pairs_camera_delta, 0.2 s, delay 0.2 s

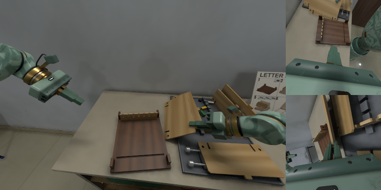R 221 132 436, -62 20 76, 67 65 37, 6. L -239 24 375, 70 59 39, -9 63 -77, 0. Base. Head 0 39. Camera 1259, 0 -78 -63

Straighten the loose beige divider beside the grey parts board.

R: position x=-12 y=-18 z=-9 rotation rx=-1.8 ry=+5.5 rz=-8.3 grip=-6 | L: position x=+0 y=+0 z=+0 | base forward=+0 left=+0 turn_left=+0.0
